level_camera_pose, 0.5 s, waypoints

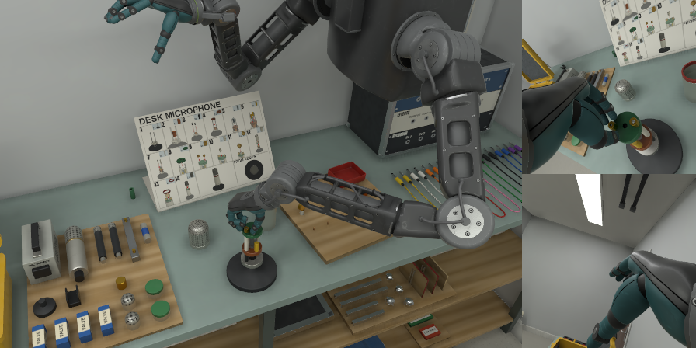R -251 380 926, -57 57 -59, -59 -79 -19, 96, tips 15 -12 123, 21 106 124, 4 106 125, -13 107 122. L -19 821 826, 0 100 -2, 88 -1 -48, 18, tips 15 -30 125, 24 -63 126, 6 -63 125, -10 -40 66. Base. Camera 1009, 1 62 78, 100 -2 0
R437595481443557441441421481096t500500500i500500500m500500500r500500500 L495705457500600498588499452018t500500500i500500500m500500500r500500500 B500500500

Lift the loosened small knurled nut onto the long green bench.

R437595482 L494705456500600500503500400018m500500501
